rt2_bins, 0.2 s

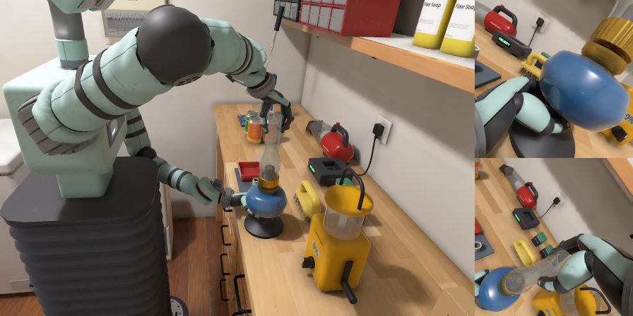R 480 -87 321, 0 -1 -100, 96 27 0, 30, tips 13 18 104, 20 60 105, 5 60 105. L 480 -84 45, 50 -85 -17, -86 -50 0, 31, tips 13 -18 104, 18 -59 105, 3 -62 105. Base. Camera 283 -778 622, 13 87 -48, 99 -13 4

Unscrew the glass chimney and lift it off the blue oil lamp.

0 128 128 128 128 127 191 208 128 128 128 128 128 128 128 128 128 128 128 128 128 128 128 206 128 128 128 128 128 128 128 128 128 128 128 128
